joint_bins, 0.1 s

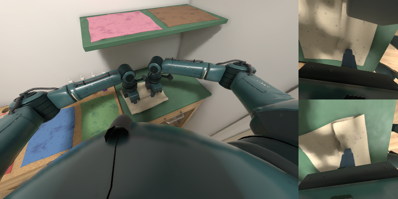R joints 68 33 -83 94 73 -83 -40, 467 -121 830, 0 5 -100, -98 -18 -1, 0. L joints 67 13 -83 87 68 -87 -8, 442 -9 830, 0 -5 -100, -99 -17 1, 0. Torso joints 390. Base. Head -13 54. Camera 100 -16 1308, 57 -13 -81, -22 -97 0

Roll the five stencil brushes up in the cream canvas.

128 128 128 128 128 128 128 0 128 128 128 128 128 128 128 1 128 128 128 128 128 128
